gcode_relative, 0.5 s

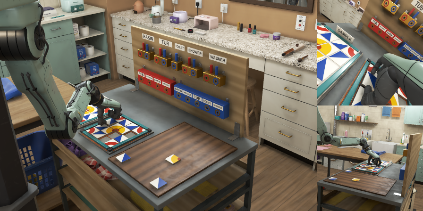R 682 204 21, 3 3 -100, 95 -32 2, 25, tips 22 26 129, 22 86 131, 8 54 75, -13 51 67. Base. Camera -563 -786 893, 78 44 -45, 48 -88 -4

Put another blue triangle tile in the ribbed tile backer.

G91 G1 X0.0 Y0.0 Z-4.7 A0.0 B0.0 C0.0 S10.3
M100 (thumb) -0.6 -4.0 1.4
M100 (index) 0.0 3.8 2.0
